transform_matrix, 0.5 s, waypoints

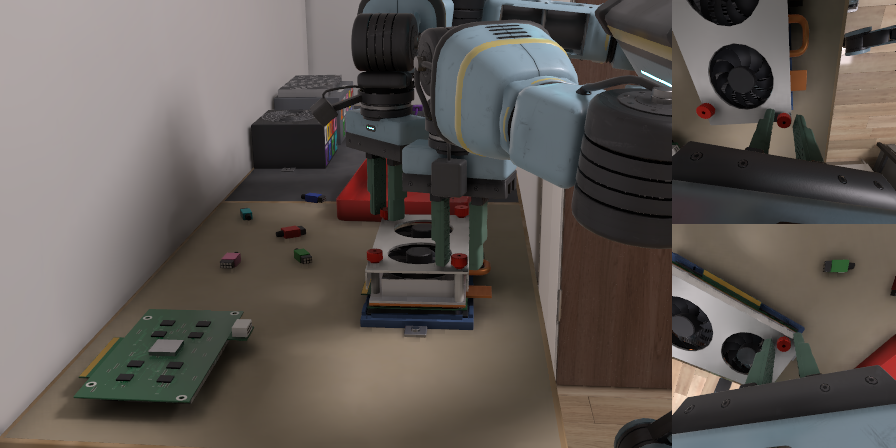R 515 -5 82, 1 0 -100, 60 -80 0, 26. L 442 176 81, 0 1 -100, -92 40 1, 26. Base. Camera 537 1070 409, 4 -95 -31, -100 -3 -4
right matrix: 0.799 0.602 0.009 0.515 0.602 -0.799 0.001 -0.005 0.008 0.005 -1.000 0.082; gripper: 0.026
left matrix: -0.396 -0.918 -0.003 0.442 -0.918 0.396 0.010 0.176 -0.008 0.007 -1.000 0.081; gripper: 0.026
base: 0.000 0.000 0.000

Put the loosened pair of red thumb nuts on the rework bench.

right matrix: 0.896 -0.443 0.007 0.515 -0.443 -0.896 -0.004 -0.004 0.008 0.001 -1.000 0.082
left matrix: -0.998 -0.059 0.007 0.442 -0.058 0.998 0.007 0.176 -0.007 0.006 -1.000 0.081
